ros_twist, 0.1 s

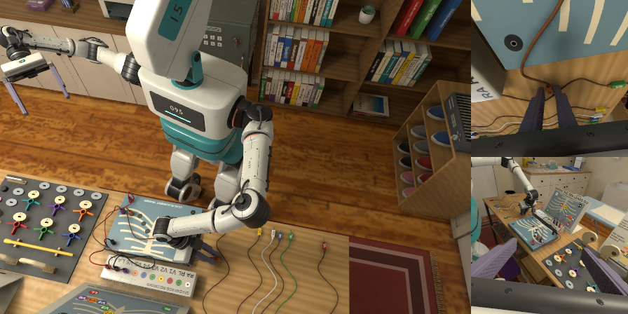R 309 -431 353, 42 79 -44, 88 -47 0, 128. L 419 280 23, -15 55 -82, -96 -28 0, 20. Base. Camera 639 459 1145, -48 -24 -84, -47 88 2

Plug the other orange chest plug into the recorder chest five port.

right_twist: {linear: {x: 0.000, y: 0.000, z: 0.000}, angular: {x: 0.00, y: 0.00, z: 0.00}}
right_gripper: {position: 0.128}
left_twist: {linear: {x: 0.000, y: 0.000, z: 0.000}, angular: {x: 0.00, y: 0.00, z: 0.00}}
left_gripper: {position: 0.000}
cmd_vel: {linear: {x: 0.000, y: 0.000}, angular: {z: 0.00}}
